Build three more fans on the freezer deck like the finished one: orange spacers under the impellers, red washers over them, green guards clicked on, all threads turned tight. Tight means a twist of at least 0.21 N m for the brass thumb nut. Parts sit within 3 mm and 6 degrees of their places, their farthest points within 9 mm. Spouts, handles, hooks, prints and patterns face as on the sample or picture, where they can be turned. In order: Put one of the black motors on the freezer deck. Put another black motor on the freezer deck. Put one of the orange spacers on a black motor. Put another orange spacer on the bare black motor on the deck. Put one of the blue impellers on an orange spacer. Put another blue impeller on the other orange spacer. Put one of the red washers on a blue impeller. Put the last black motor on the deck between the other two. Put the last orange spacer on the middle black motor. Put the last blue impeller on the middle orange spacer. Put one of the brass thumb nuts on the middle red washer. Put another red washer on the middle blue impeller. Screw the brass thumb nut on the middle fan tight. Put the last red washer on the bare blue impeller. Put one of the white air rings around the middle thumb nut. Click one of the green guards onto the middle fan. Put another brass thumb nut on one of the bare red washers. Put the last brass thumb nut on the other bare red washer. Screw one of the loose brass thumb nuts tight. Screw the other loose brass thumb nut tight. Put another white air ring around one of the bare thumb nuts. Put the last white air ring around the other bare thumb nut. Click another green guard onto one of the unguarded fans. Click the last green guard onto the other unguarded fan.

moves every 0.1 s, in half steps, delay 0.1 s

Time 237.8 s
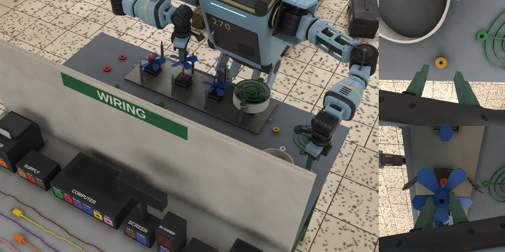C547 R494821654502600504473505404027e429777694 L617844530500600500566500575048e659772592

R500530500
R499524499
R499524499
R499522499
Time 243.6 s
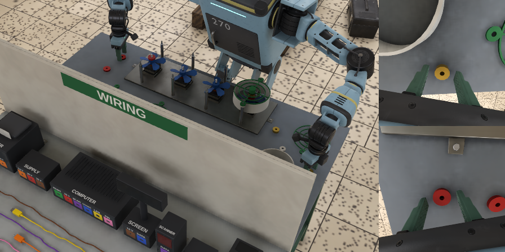C547 R420857702499600499473499404054e433776775 L617857530499600500573501568048e656774590

R500506500 L500506500500502500500
hold
hold
R500500500501500501474 L500500500500500500469
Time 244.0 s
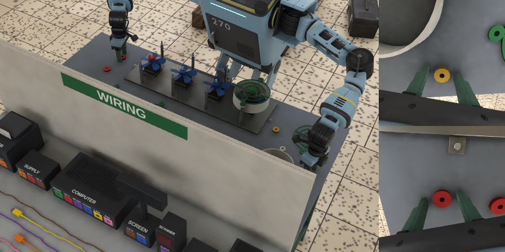C547 R420859702499600499474499404054e433777774 L617859530499600500574501568048e656774590

hold
hold
hold
hold
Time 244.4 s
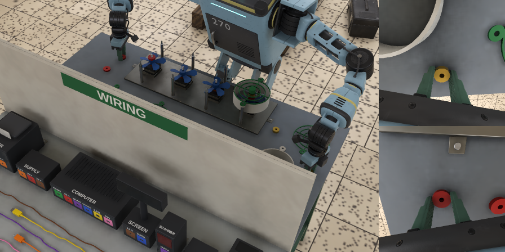C547 R420859702499600500474499404032e432777774 L617859530499600500574501568027e656774590

hold
R500494500499500499496 L500494500
R501484499 L499484501
R506470495500500500500 L493468507
R516452485 L481446518
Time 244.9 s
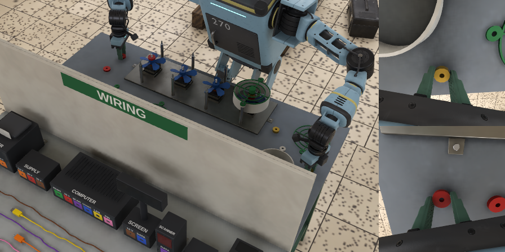C547 R420856702499600499473499404031e433776775 L617856530499600500574501568027e656774590

R530436474503500500500 L468434533
R546432462 L453434550
R557434452503500497500 L440442559
R561436448e475504447 L435450565
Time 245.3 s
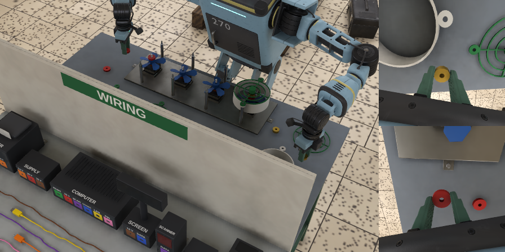C547 R428843696499600500473500404031e432776772 L608843539499600499574501568027e660772593

R565442447504500499500e471502437 L432456567
R569448445e470502427 L429460570e489482491
R574456444 L429466573
R577462444503500497500 L427468572
